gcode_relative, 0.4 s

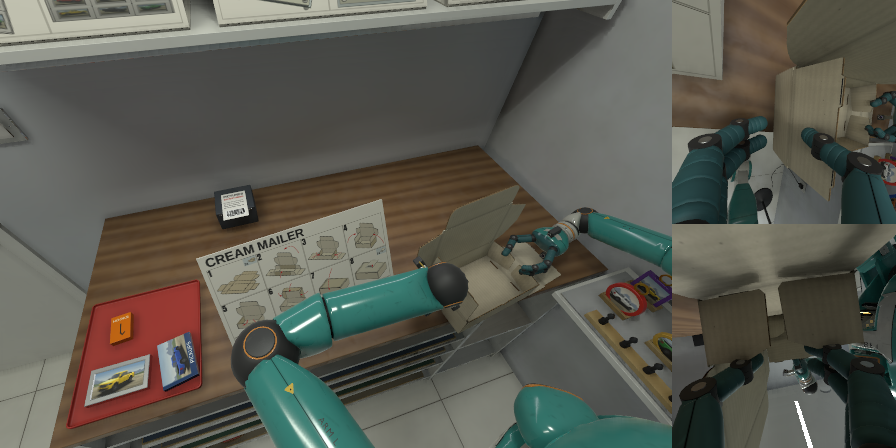R 473 -292 919, -14 96 -24, -99 -11 11, 46, tips 0 -31 145, 12 30 146, -12 34 147. L 424 -23 958, 27 -40 -88, 13 -88 45, 37, tips 0 28 145, 12 -26 146, -12 -26 147. Base. Camera 175 320 1605, 62 -20 -76, -30 -96 1

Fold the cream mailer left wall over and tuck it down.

T1 G91 G1 X0.0 Y0.0 Z0.0 A0.0 B0.0 C0.0 S51.2
T2 G91 G1 X1.8 Y-7.4 Z-13.0 A-14.3 B-2.3 C0.3 S55.5
T2 M100 (thumb) 0.0 8.4 -0.1
T2 M100 (index) 0.0 -4.6 0.1
T2 M100 (middle) 0.0 -5.6 0.1
